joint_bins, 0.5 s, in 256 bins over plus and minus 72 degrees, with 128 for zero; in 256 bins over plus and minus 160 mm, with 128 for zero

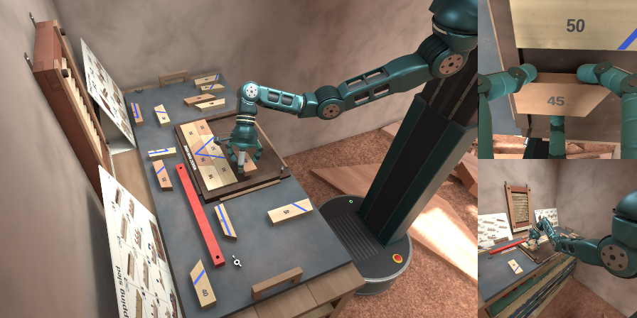R joints 20 56 51 44 -94 108, 658 -119 87, 6 6 -100, -49 -86 -8, 55, tips 0 -34 151, 29 17 151, -35 20 153. Torso joints 665. Base. Camera 959 554 872, -27 -64 -72, -92 39 1

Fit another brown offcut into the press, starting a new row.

128 128 127 128 127 127 70 128 128 128 128 128 128 128 128 128 128 128 128 128
